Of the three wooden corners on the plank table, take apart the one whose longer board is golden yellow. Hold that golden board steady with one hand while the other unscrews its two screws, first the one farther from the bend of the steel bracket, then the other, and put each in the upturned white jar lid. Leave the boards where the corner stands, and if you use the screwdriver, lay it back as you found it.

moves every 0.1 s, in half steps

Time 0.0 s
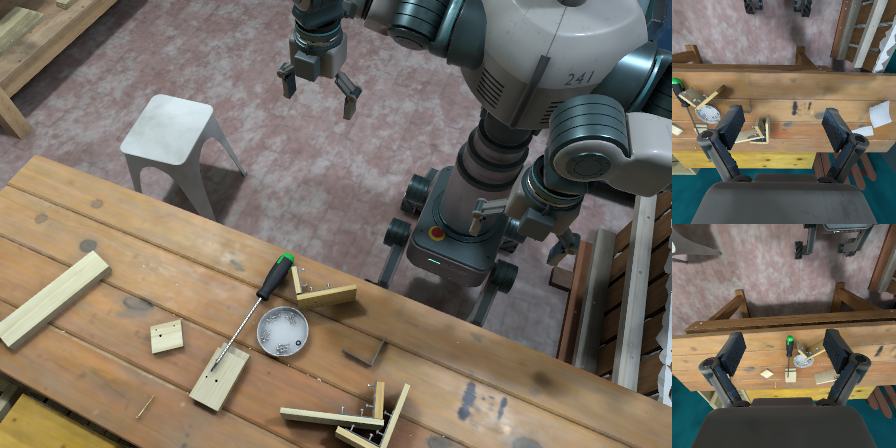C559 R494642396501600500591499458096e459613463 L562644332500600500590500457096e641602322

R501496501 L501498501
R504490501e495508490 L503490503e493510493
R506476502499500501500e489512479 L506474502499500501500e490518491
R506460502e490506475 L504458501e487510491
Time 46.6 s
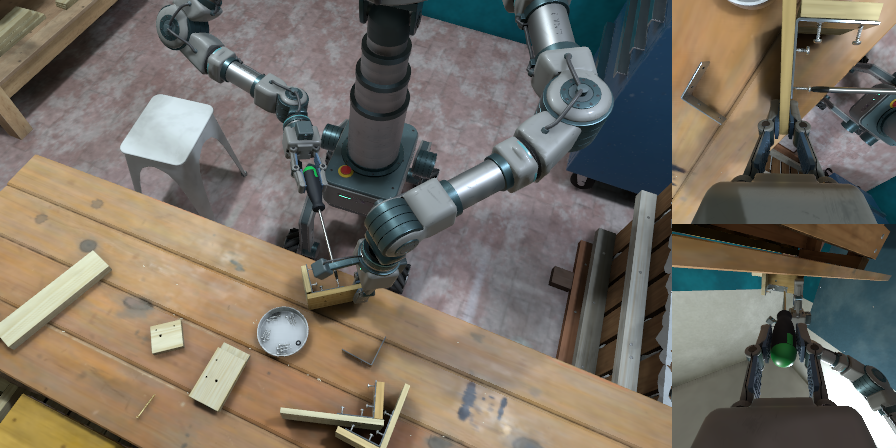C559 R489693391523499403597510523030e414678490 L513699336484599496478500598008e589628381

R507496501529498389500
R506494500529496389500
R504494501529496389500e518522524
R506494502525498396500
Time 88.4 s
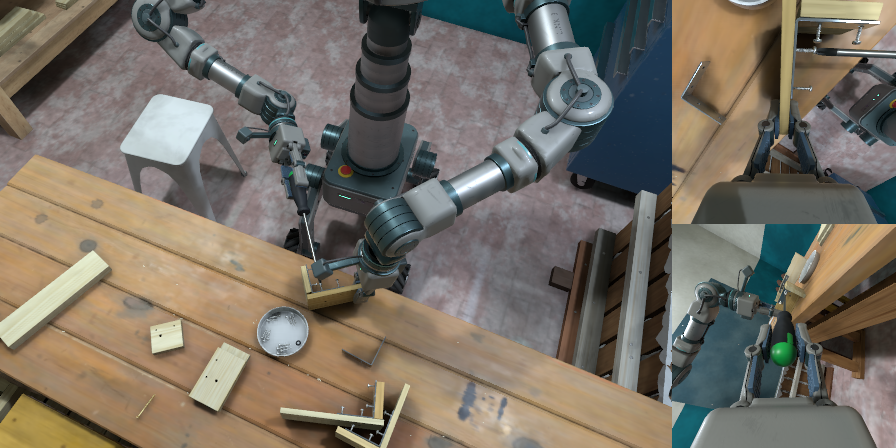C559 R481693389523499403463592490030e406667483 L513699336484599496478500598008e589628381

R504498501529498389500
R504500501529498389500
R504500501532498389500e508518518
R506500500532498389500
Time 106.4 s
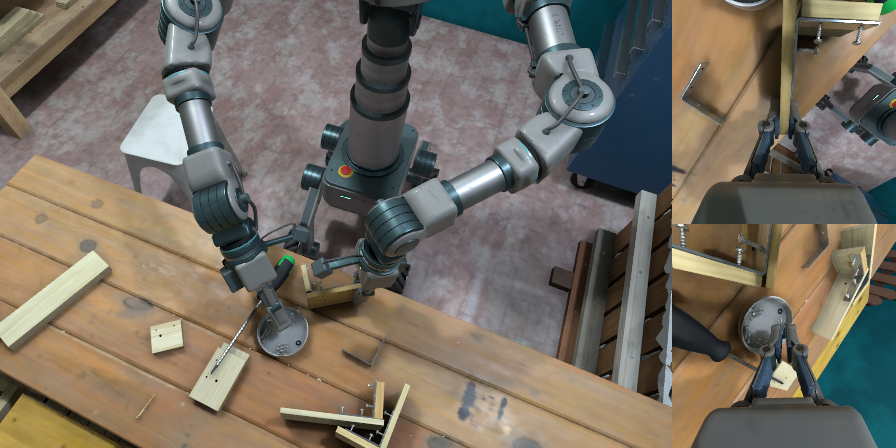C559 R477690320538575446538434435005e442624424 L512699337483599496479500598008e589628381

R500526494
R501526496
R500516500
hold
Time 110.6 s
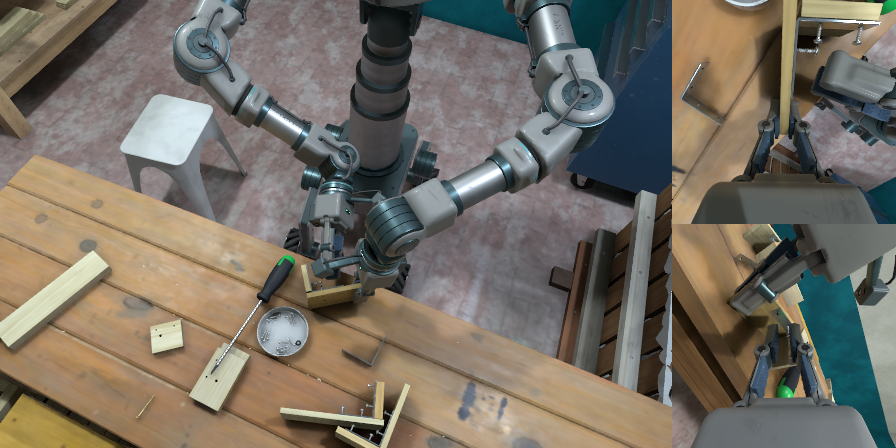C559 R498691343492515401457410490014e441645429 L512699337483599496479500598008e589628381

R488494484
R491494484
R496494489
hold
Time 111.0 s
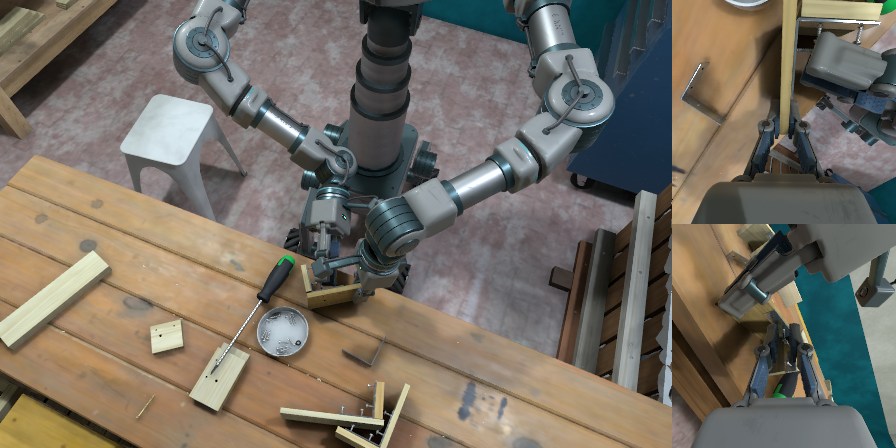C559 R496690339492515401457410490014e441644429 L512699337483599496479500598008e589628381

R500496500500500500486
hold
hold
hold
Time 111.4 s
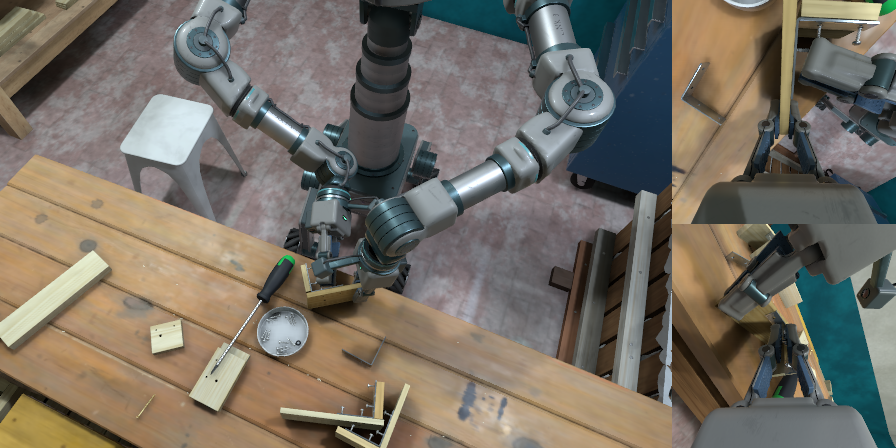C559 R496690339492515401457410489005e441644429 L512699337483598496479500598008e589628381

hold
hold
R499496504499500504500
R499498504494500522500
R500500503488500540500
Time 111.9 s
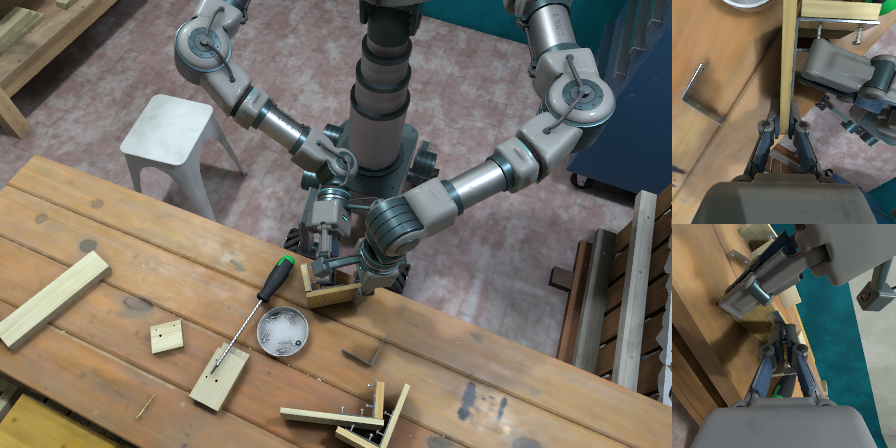C559 R496691339491513401464407491005e442644428 L512699337483598496479500598008e589628381

R500500503486500549500
R500500503487500550500
R497500503487500550500e531494490
R497500503487500550500
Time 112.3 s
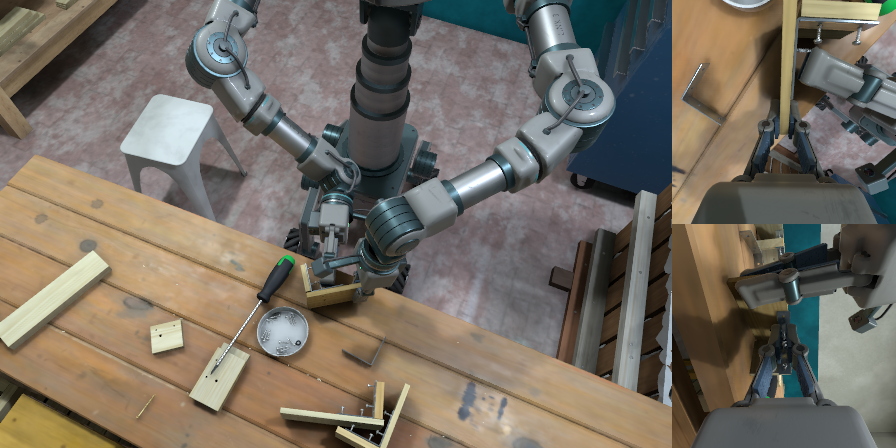C559 R497692339489499401502400500000e449644426 L512699337483598496479500598008e589628381

R497500503487500550500
R500502503487500550500
R497502503486500549500
R499500504490500539500
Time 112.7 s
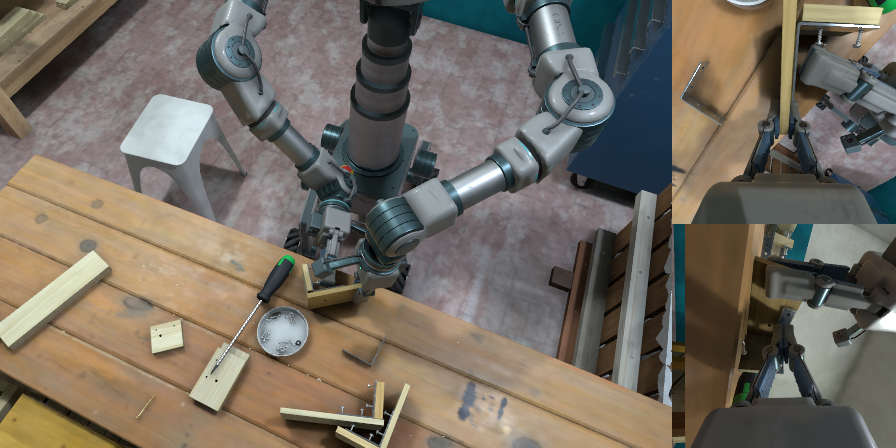C559 R496693339492488401536407509000e455644424 L513699337483599496479500598008e589628381

R497498503
R499496501499500504500
hold
hold
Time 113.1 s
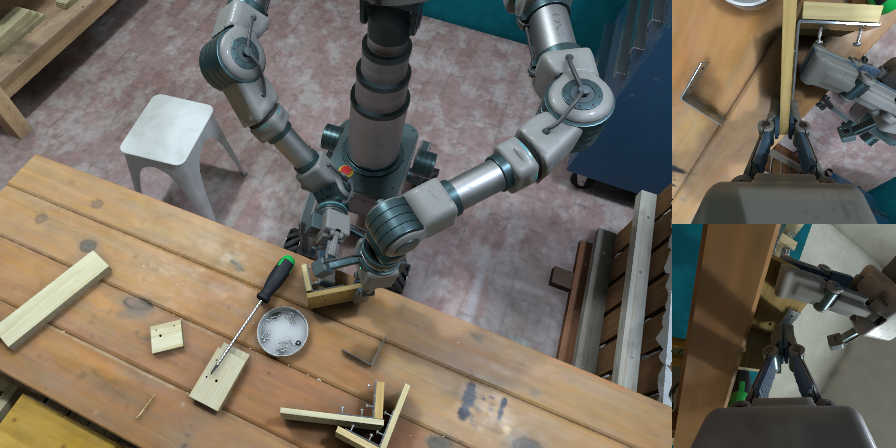C559 R496693339493483402548413512000e455644424 L512699337483599496479500598008e589628381

R502496507501498499500
R505494512503496497500
R507494517503496497500
R507496517504496496500
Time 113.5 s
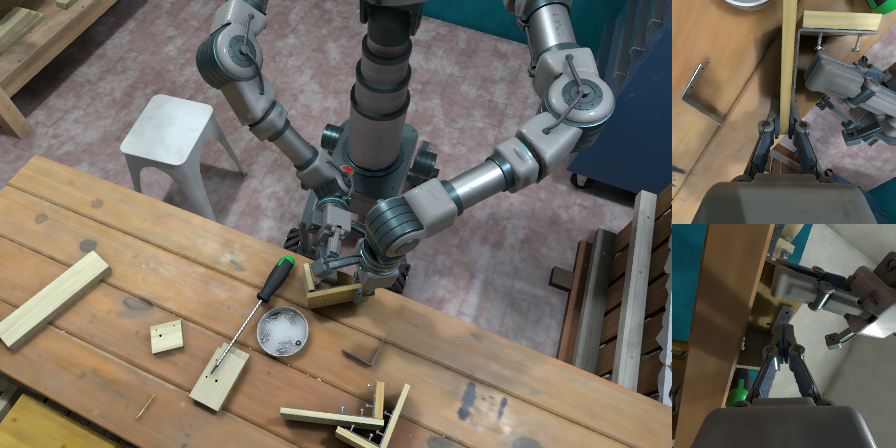C559 R497693341495485401546412511000e454643424 L512699337483598496479500598008e589628381

R505496515513508474500
R504496514522524445500
R502498515527532430500
R501498517527536430538
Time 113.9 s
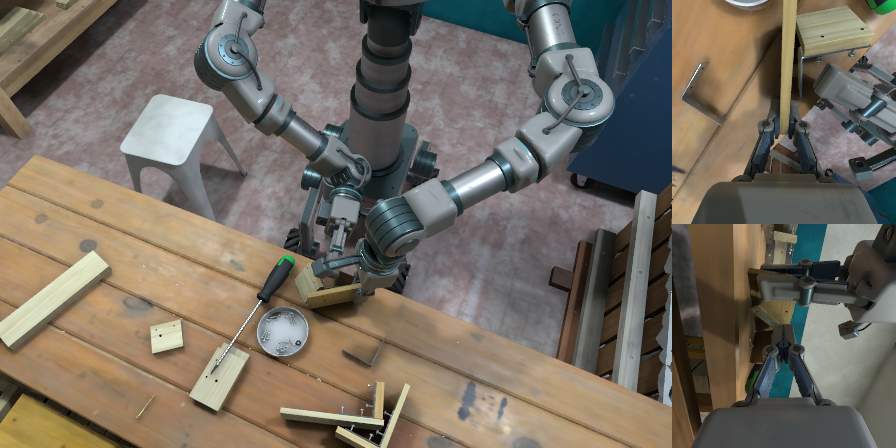C559 R499693344480504402513401494000e452644425 L512699337483598496479500598008e589628381

R501496523527536430500
R502492531527532430500
R498486538528530432500
R494480543529530435500
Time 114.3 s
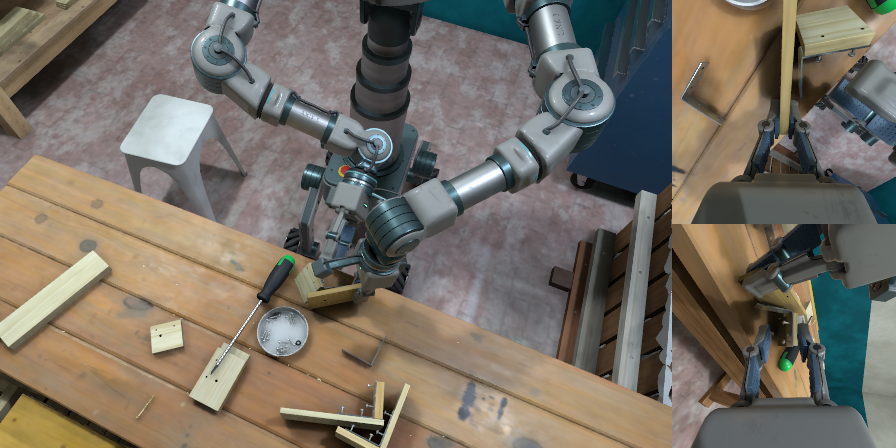C559 R499692350467539414457413477039e448648428 L512699337483598496479500598008e589628381

R492478539524532436500
R489474528520534441500
R488472513515526459500
R485470502
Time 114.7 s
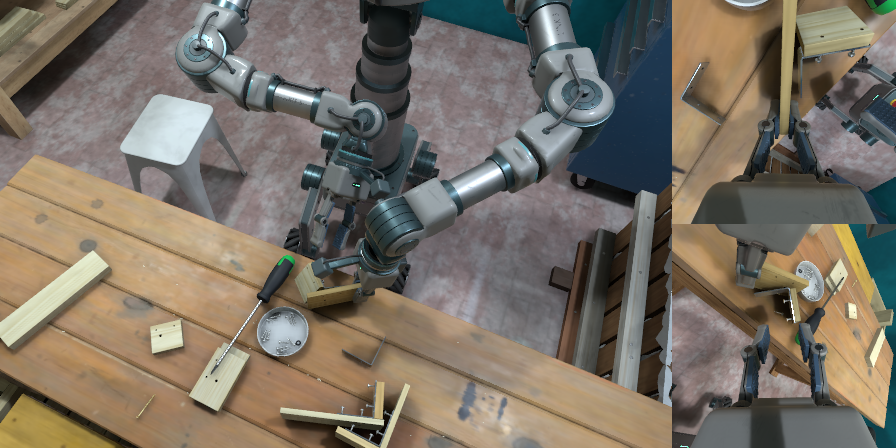C559 R498686356472564429420443480038e442650431 L512699337483598496479500598008e589628381

R490476499500502497500
hold
hold
hold
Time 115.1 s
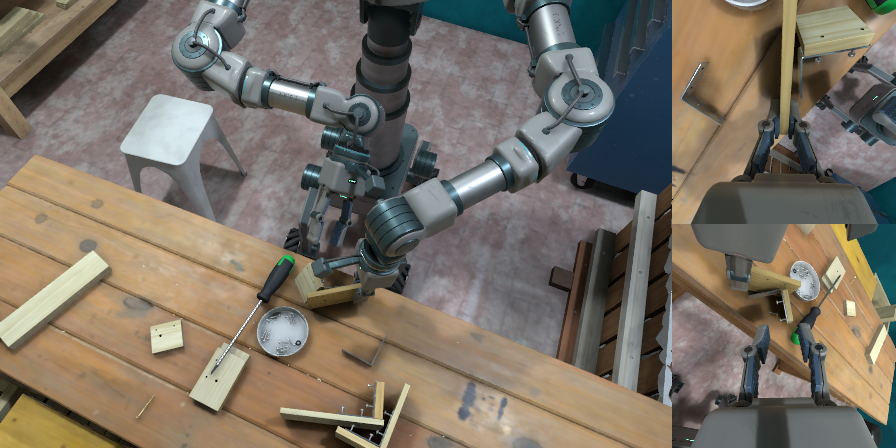C559 R496684356472565429419444481038e441649431 L512699337483599496479500598008e589628381

L506496502
L514496502
L517496502
L514496502
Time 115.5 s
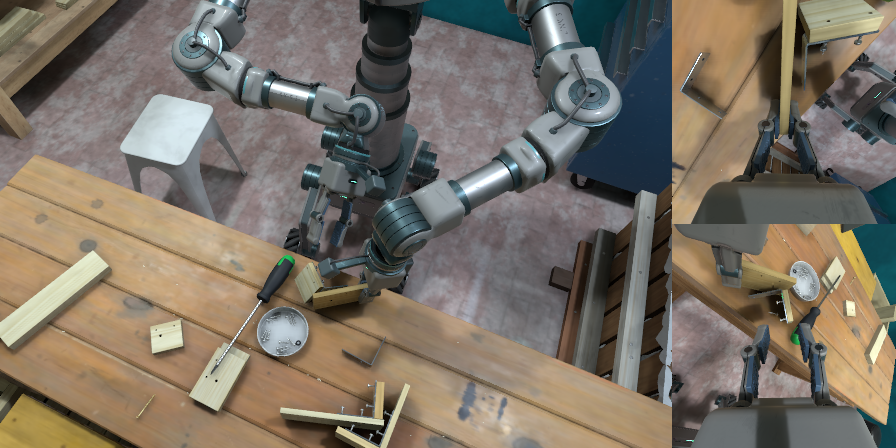C559 R496684356472565429419444481038e441649431 L515699336483598496479500598008e591628381

L509496502
L503496503500500500528
hold
hold
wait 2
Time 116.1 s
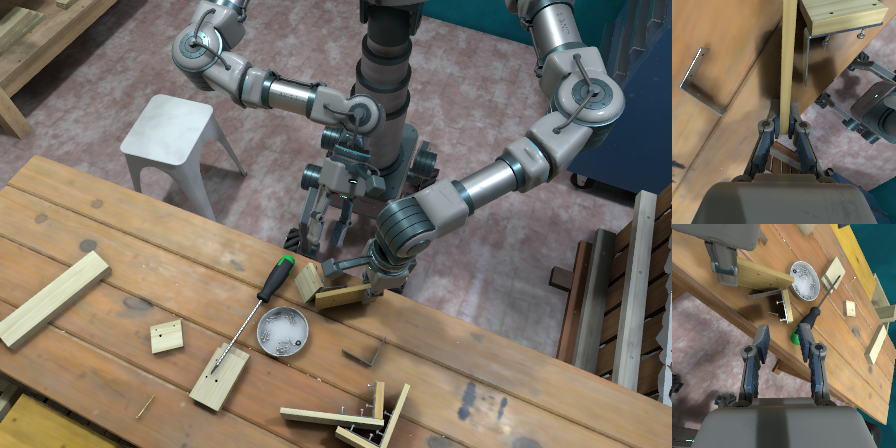C559 R496684356472565429419444481038e441649431 L516699336483598496479500598008e593628381

hold
hold
hold
L500492503
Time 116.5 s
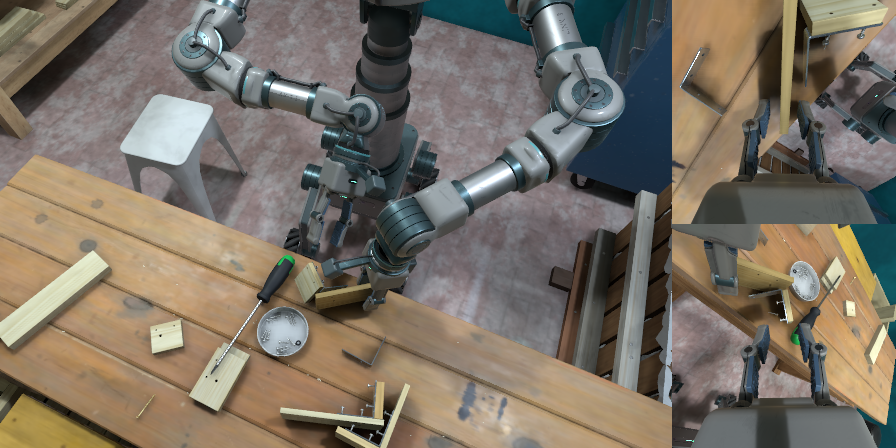C559 R496684356472565429419444481038e441649431 L516699336483598496479500598036e593628381

L503474503
L507452504
L512442505
L516442500
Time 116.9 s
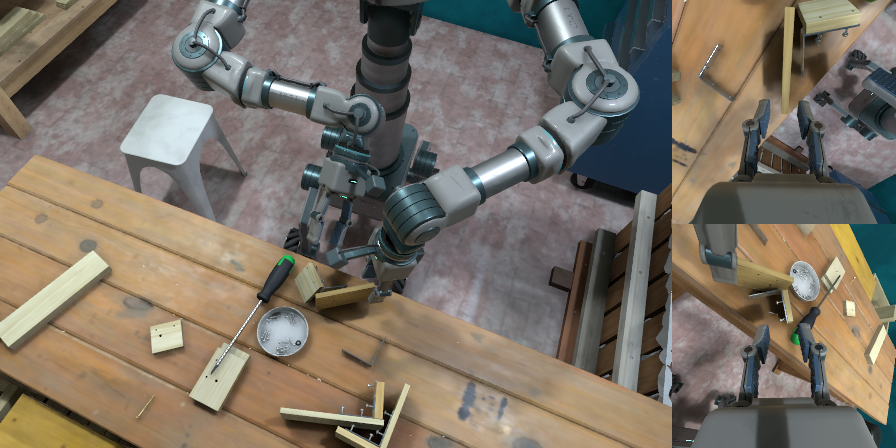C559 R496684356472565429419444481038e441649431 L518691337483598496479500598036e595624381

L528444490
L539448481
L528466487
hold
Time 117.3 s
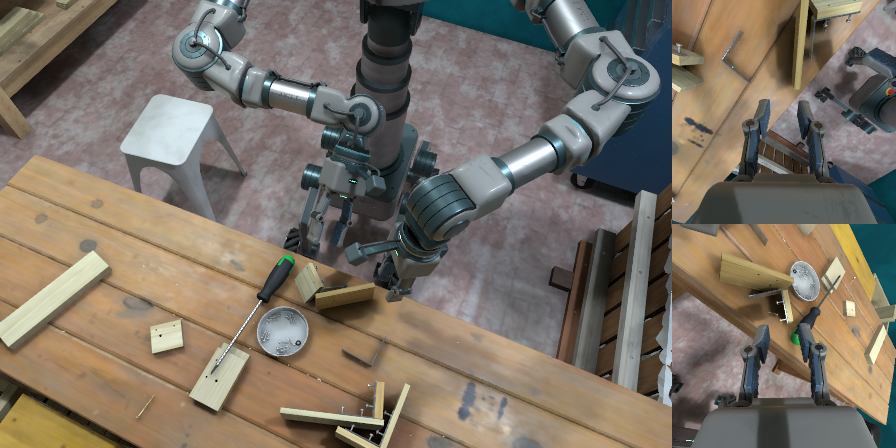C559 R497684356472565429419444481038e441649431 L524681333483598496479500598036e600620381

hold
hold
R481516488500484500500
R469534475500470500500
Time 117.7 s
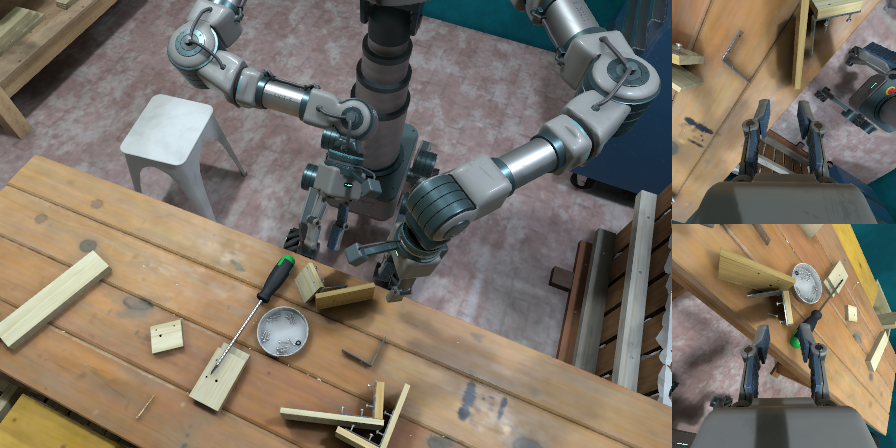C559 R495685355475565428421444477038e439649432 L524681333483598496479500598036e600620381

R468540469500474500500
R478536467500484500500
R488528471500492500500
R494518479
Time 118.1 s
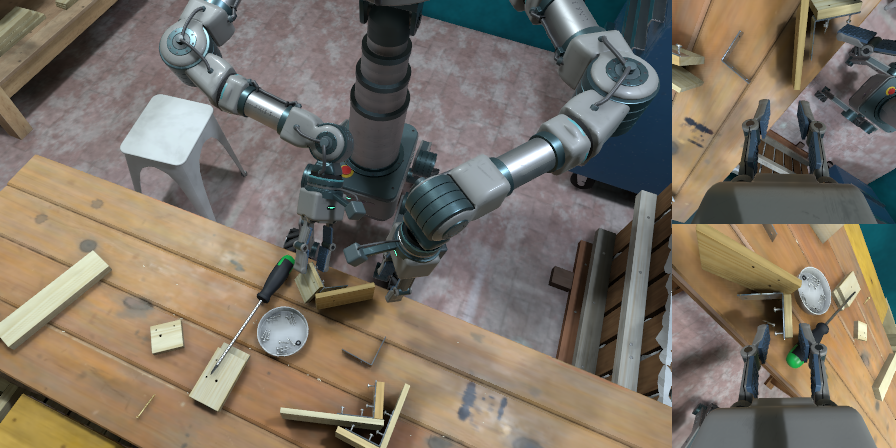C559 R490694347485565426424444466038e435650434 L524681333483598496479500598036e600620381

R499508492
hold
hold
R499496501499500499477
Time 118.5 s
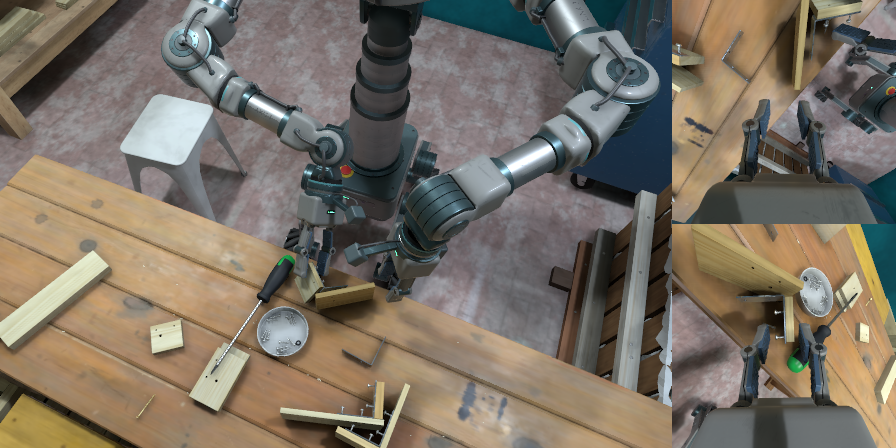C559 R490695346485565426424444466038e435650434 L524681333483598496479500598036e600620381

hold
hold
hold
R499498504
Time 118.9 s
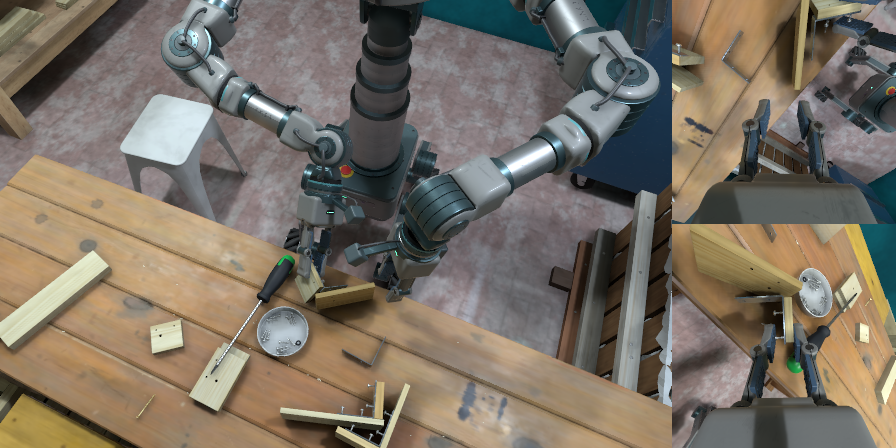C559 R490695346485565425424444467021e435650434 L524681333483598496479500598036e600620381

hold
R500498503500500500504
hold
hold
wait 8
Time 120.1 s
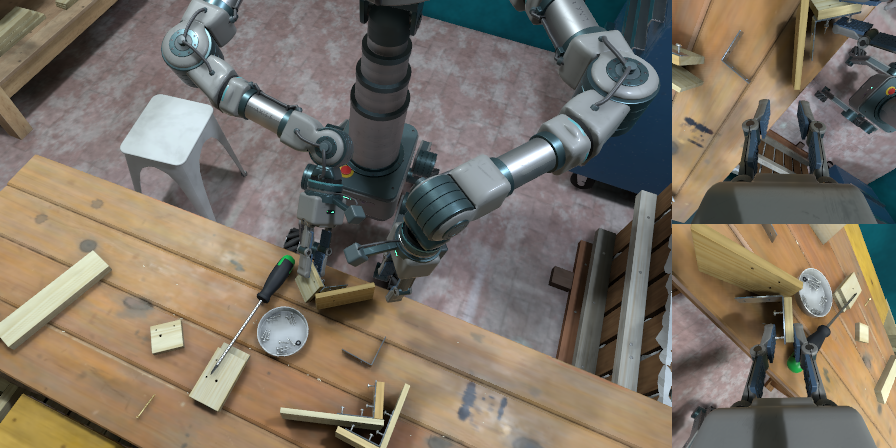C559 R490695346485564425424444467021e435650434 L524681333483598496479500598036e600620381

hold
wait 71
R496490502506504487500
R492482501511510472500
R489478501511514467500
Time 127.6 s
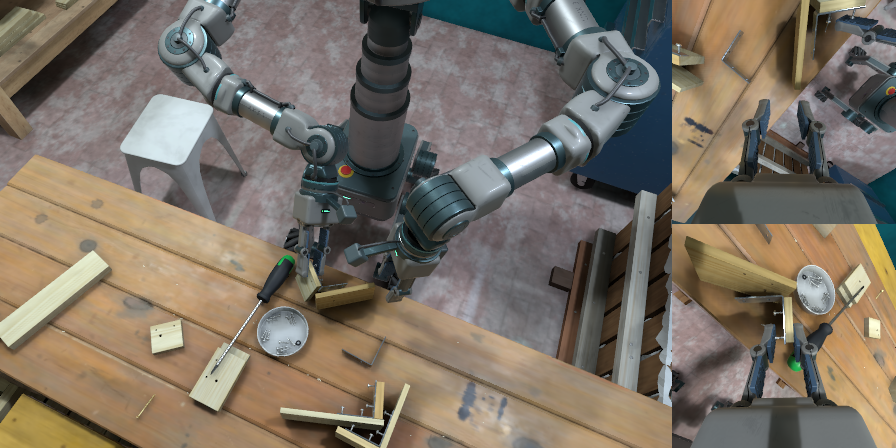C559 R489693346490570429416456468021e434650435 L524681333483598496479500598036e600620381

R490480502509514468500
R493478502509512468500
R490478502511512467500
R489478501512514468500
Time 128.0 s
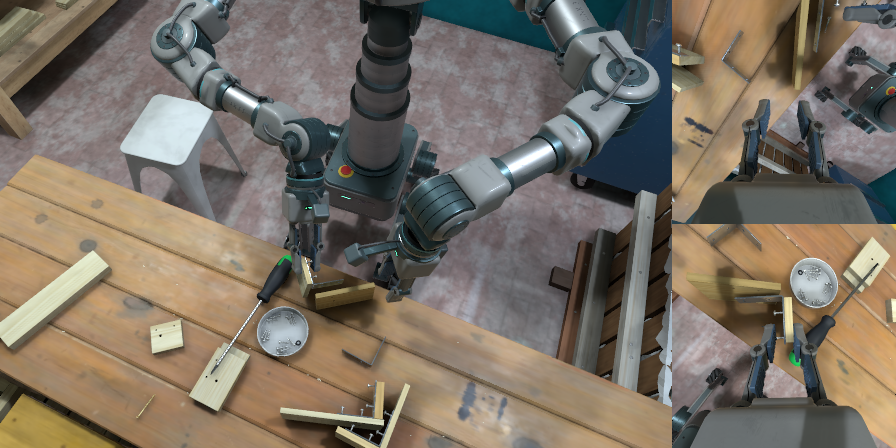C559 R487689346502576435405481475021e430650437 L524681333483598496479500598036e600620381

R490476502510512471500
R482468511506508478500
R469462523502504489500 L493498505499500499478
R448470529501502496500 L463498515501506493500
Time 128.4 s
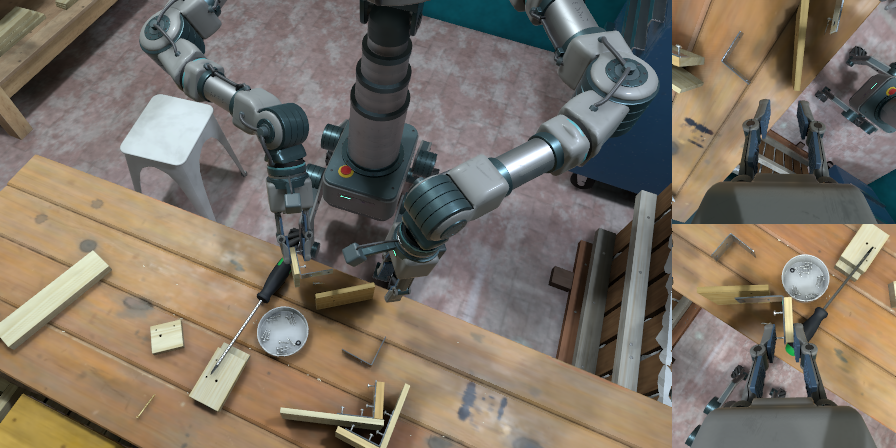C559 R482682349509578438402495479021e425649440 L523681334484599496479500598030e600620381

R431486530 L428500527502512489500
R418498529 L410504530502514486500
R415500529 L410504530500514484500
R417498531 L414502531501514487500
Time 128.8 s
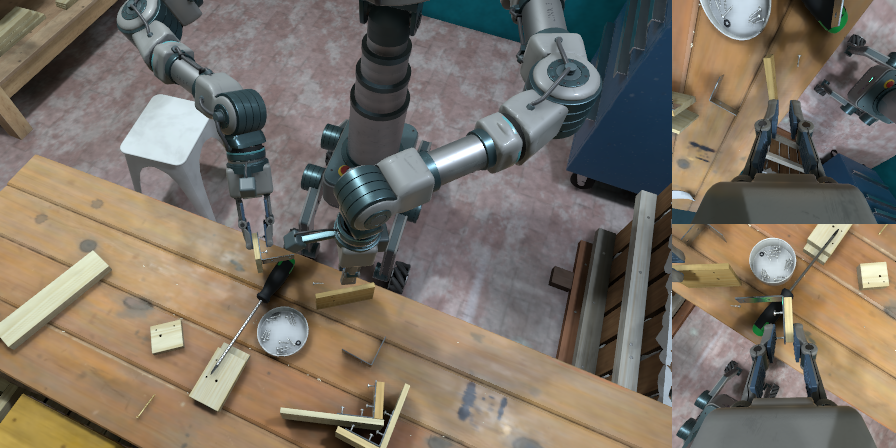C559 R464682355509578438402496480021e413647451 L504683340494600499490500600014e580620380

R424498529 L422506527501514487500
R454498518 L445522520501510490500
L470538513
L490550505500502500500
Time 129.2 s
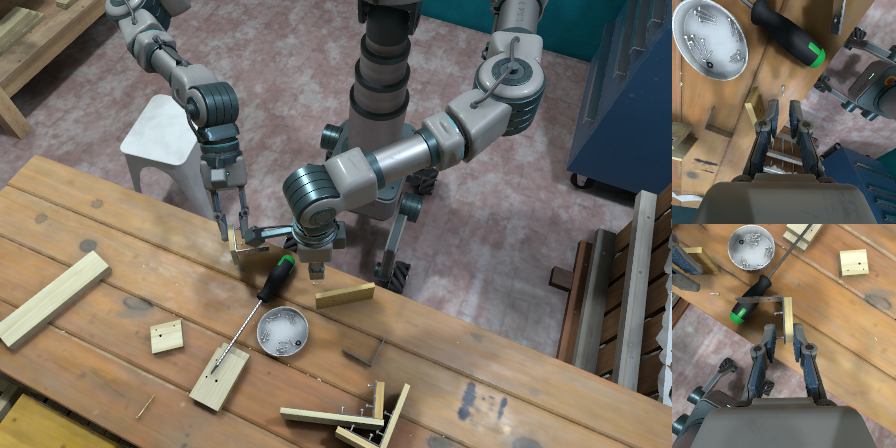C559 R456682358510578438402496480021e407646458 L493688343501600500496500600014e564622383

L501552501
L504532501
hold
hold
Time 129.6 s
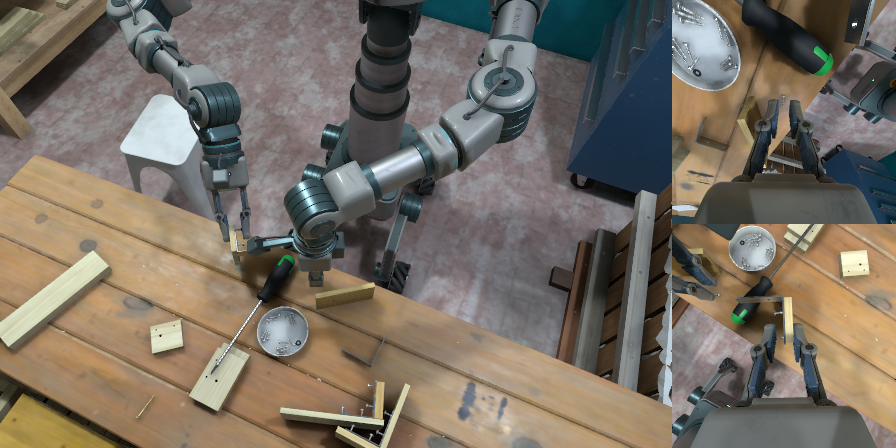C559 R456682358509578438402496480021e407646458 L493695343500600500497500600014e562627383

hold
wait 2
L504496501
R504498501 L507496501
R506498500
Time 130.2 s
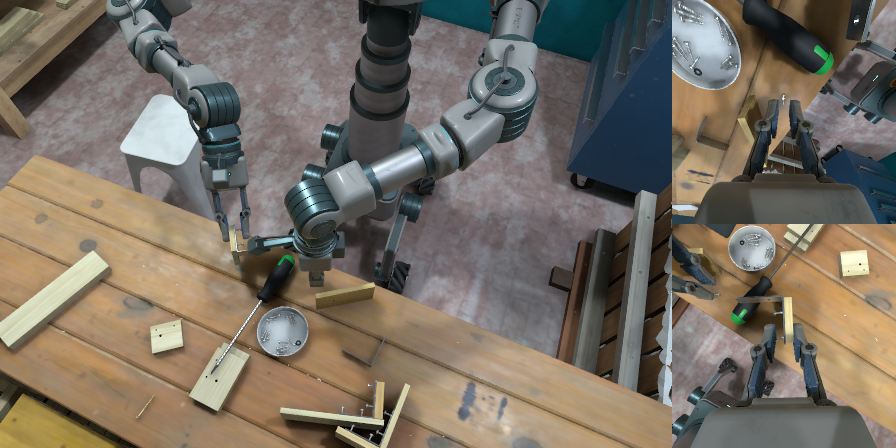C559 R456682358509578438402496480021e407646458 L493695343500600500497500600014e563626383

hold
R503496503
hold
hold
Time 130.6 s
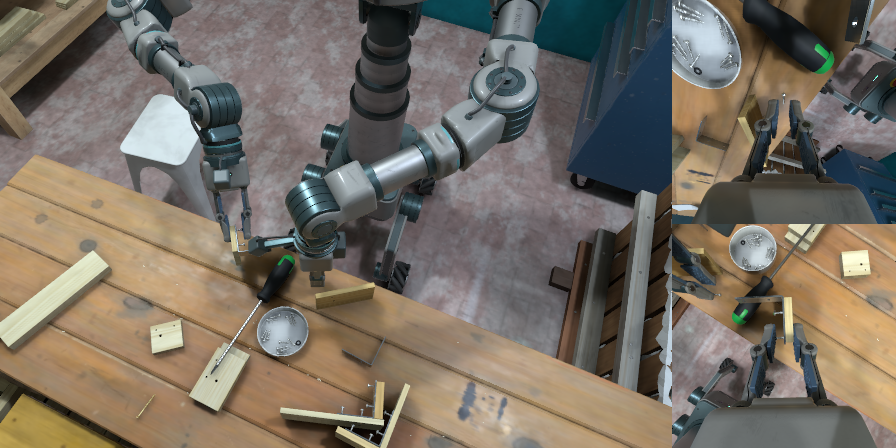C559 R457682358509578438402496480021e407646458 L493695343500600500497500600014e563626383

hold
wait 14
L501514501
L500530503
L500530503
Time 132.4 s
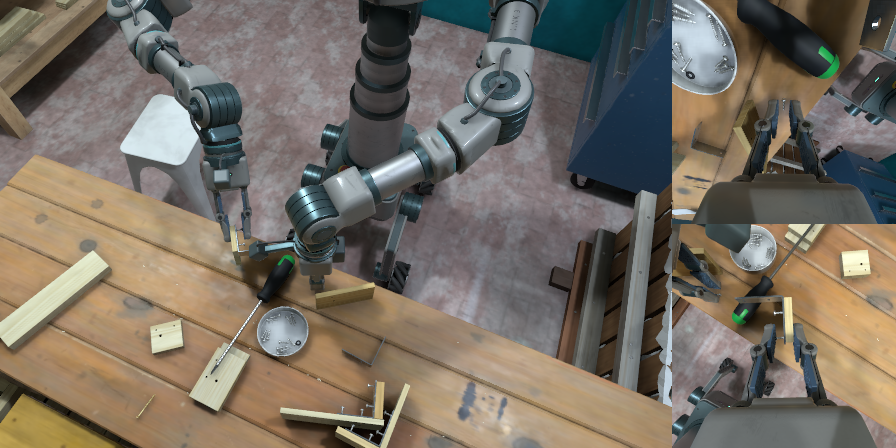C559 R457682358509578438402496480021e407646458 L493700343500600500497500600014e562628383

L500522503
L503514503
L504508501
L504510501
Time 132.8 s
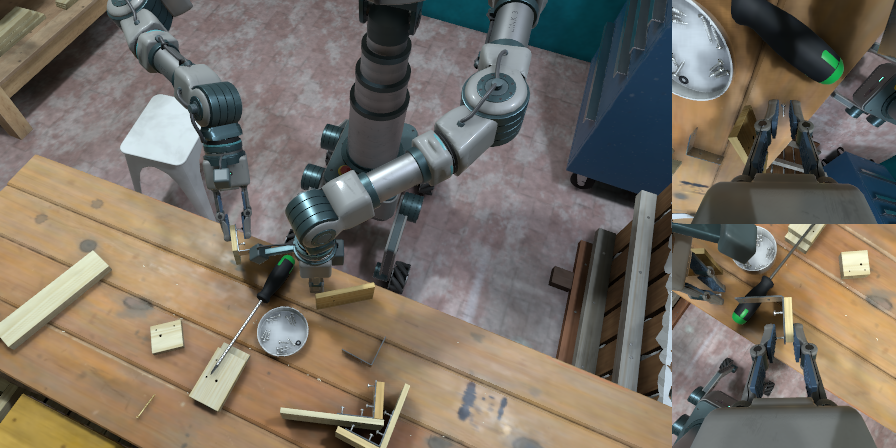C559 R457682358509578438402495480021e407646458 L493702343500600500497500600014e561630384

hold
R501498499
hold
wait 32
L503506503
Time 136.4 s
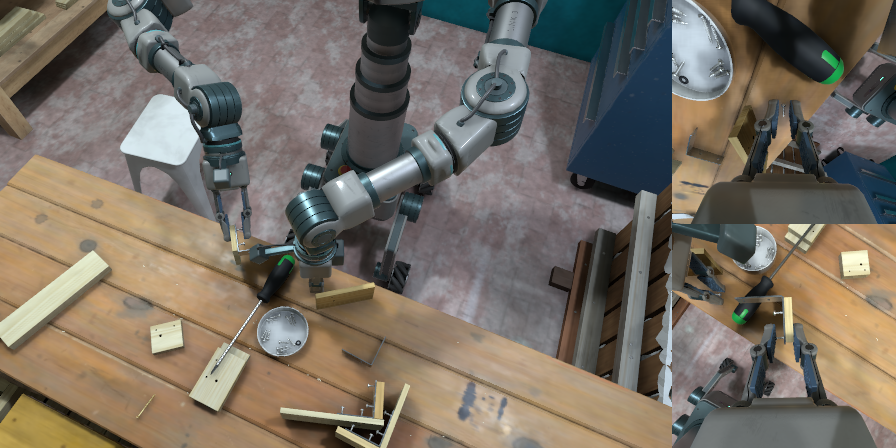C559 R457682358509578438402496480021e407646457 L493702343500600500497500600014e561630384

L503502503500500500493
L504500501500500500493
L503500503500500500494
hold
hold
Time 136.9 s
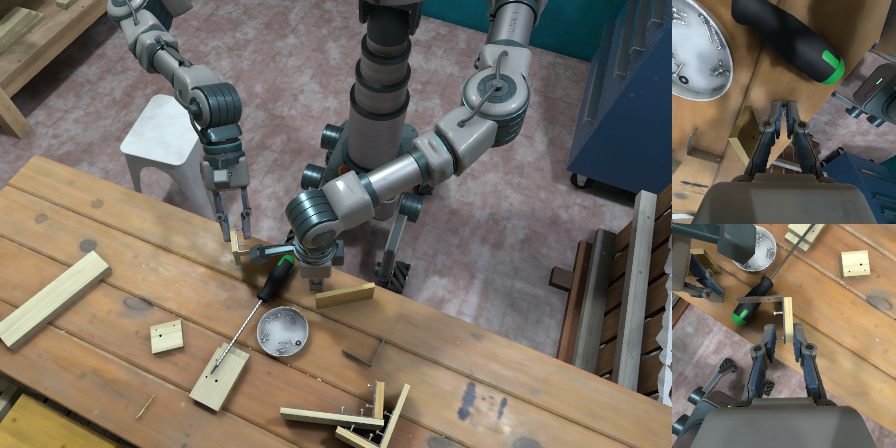C559 R457682358509578438402496480021e407646457 L493702343500600500497500600005e561630384

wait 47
L503498503
L503488503
L503478503
L504472501
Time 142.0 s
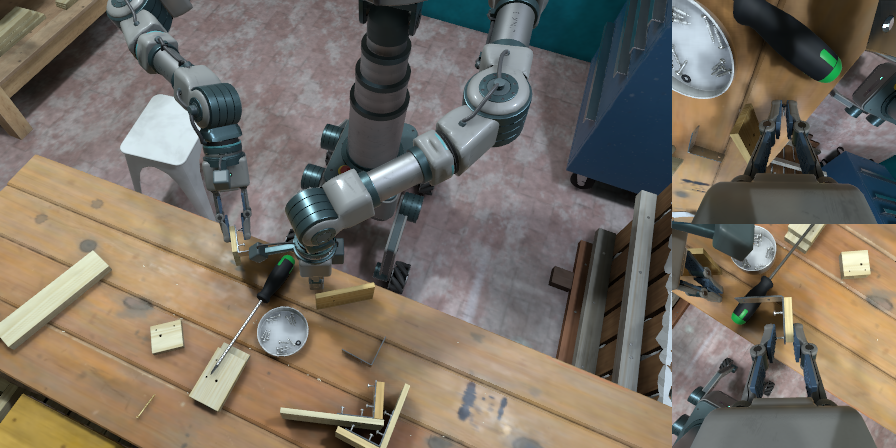C559 R457682358509578438402496480021e407646458 L493700343500600500497500600005e562629384

L503472503
L503482503
hold
hold
hold
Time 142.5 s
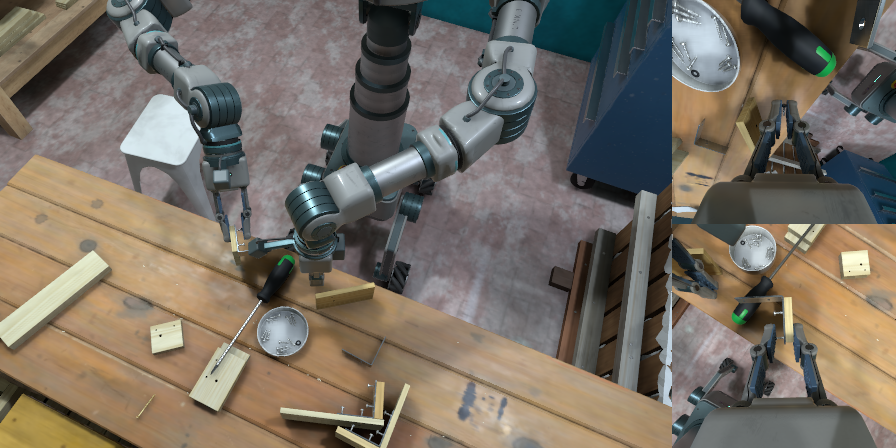C559 R457682358509578438402496480021e407646458 L493697343500600500497500600005e562627383

hold
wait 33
L489476501
L477458496500498500500
L477462487498486506500
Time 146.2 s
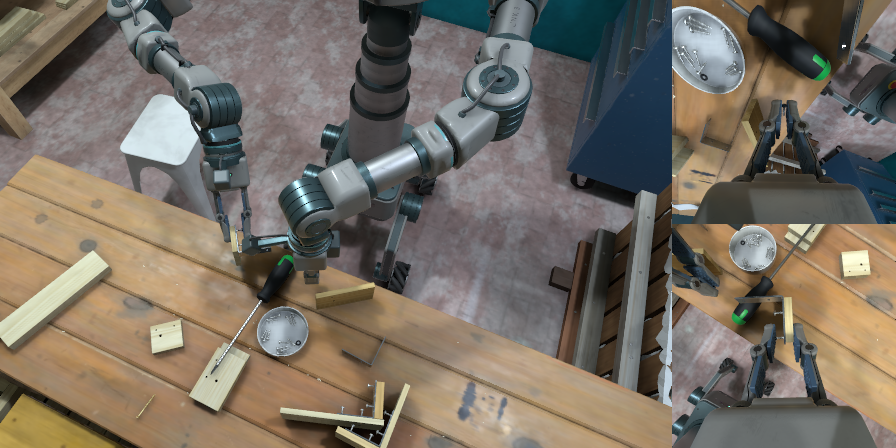C559 R457682358509578438402496480021e407646458 L490693342500600500496500600005e559625384

L483478477494476513500
L491486468493470517500
L494490465493470517500
L494490468491470516500
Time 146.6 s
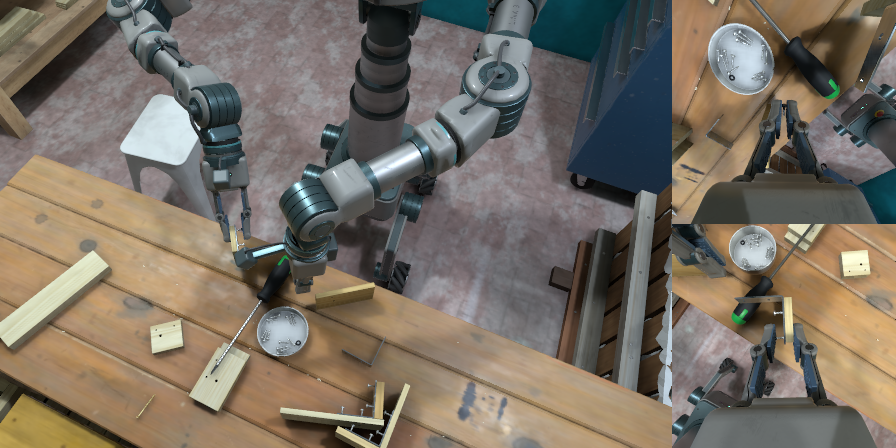C559 R457682358509578438402496480021e407646457 L487690336490599494475503597005e559625384

L491490468491470516500
L491490468493468517500
L492492466493468517500
L492498466493470517500
